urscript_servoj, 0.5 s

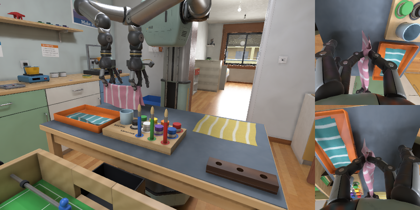R joints 96 27 -116 113 -66 -4 -15, 445 -110 158, 1 1 -100, -99 -16 -1, 0, tips 0 -12 144, 23 78 145, 0 6 144, -23 89 140. L joints 93 23 -111 116 -71 -7 11, 415 78 160, 1 0 -100, 99 17 1, 0, tips 0 9 146, 23 -78 145, 0 -8 147, -23 -78 145. Torso joints 848. Base. Camera 1027 662 318, -77 -56 -29, -59 80 2
servoj([1.6762, 0.4676, -2.0189, 1.9678, -1.1555, -0.0746, -0.2621]) # right
rq_move(255) # right
set_thumb([0.000, -0.012, 0.144]) # right
set_index([0.023, 0.078, 0.145]) # right
set_middle([0.000, 0.006, 0.144]) # right
set_ring([-0.023, 0.089, 0.140]) # right
servoj([1.6159, 0.3950, -1.9364, 2.0161, -1.2398, -0.1214, 0.1958]) # left
rq_move(255) # left
set_thumb([0.000, 0.009, 0.146]) # left
set_index([0.023, -0.078, 0.145]) # left
set_middle([0.000, -0.008, 0.147]) # left
set_ring([-0.023, -0.078, 0.145]) # left
set_torso([0.848])
set_base([0.000, 0.000, 0.0000])

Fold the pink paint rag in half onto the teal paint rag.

servoj([1.6922, 0.5598, -2.0433, 1.9021, -1.1424, -0.0422, -0.4153]) # right
set_thumb([0.000, 0.001, 0.138]) # right
set_middle([0.000, -0.013, 0.135]) # right
servoj([1.6053, 0.2752, -1.9088, 1.8476, -1.2457, -0.0699, 0.1575]) # left
rq_move(254) # left
set_thumb([0.000, -0.009, 0.136]) # left
set_middle([0.000, 0.018, 0.133]) # left
set_base([0.000, 0.000, 0.0003])
